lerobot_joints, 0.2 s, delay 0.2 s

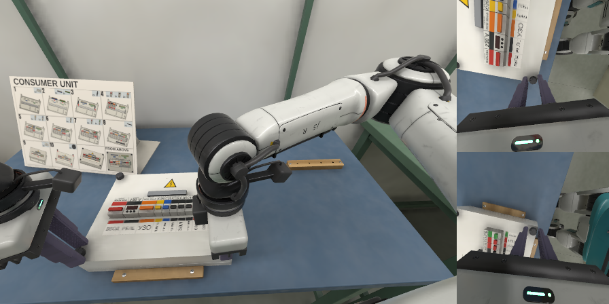R joints 96 27 -91 128 -84 88 -159, 297 -65 84, 0 0 -100, -98 17 0, 27. L joints 105 55 -103 123 97 -85 161, 375 218 84, 0 0 -100, -100 -8 0, 27. Torso joints 347. Base. Camera 150 -25 473, 71 -23 -67, -30 -95 0
{"right_j1.pos": 96.5, "right_j2.pos": 26.8, "right_j3.pos": -91.4, "right_j4.pos": 127.6, "right_j5.pos": -84.2, "right_j6.pos": 87.7, "right_j7.pos": -159.5, "right_grip.pos": 21, "left_j1.pos": 105.1, "left_j2.pos": 55.0, "left_j3.pos": -103.1, "left_j4.pos": 122.8, "left_j5.pos": 97.1, "left_j6.pos": -85.1, "left_j7.pos": 161.1, "left_grip.pos": 21, "t1.pos": 346.9, "forward.pos": 0.0, "left.pos": 0.0, "turn_left.pos": 0.0}

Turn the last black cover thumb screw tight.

{"right_j1.pos": 96.6, "right_j2.pos": 26.6, "right_j3.pos": -91.4, "right_j4.pos": 127.8, "right_j5.pos": -84.6, "right_j6.pos": 87.8, "right_j7.pos": -156.2, "right_grip.pos": 0, "left_j1.pos": 104.7, "left_j2.pos": 55.1, "left_j3.pos": -102.6, "left_j4.pos": 122.9, "left_j5.pos": 96.8, "left_j6.pos": -85.2, "left_j7.pos": 158.7, "left_grip.pos": 0, "t1.pos": 346.9, "forward.pos": 0.0, "left.pos": 0.1, "turn_left.pos": 0.0}
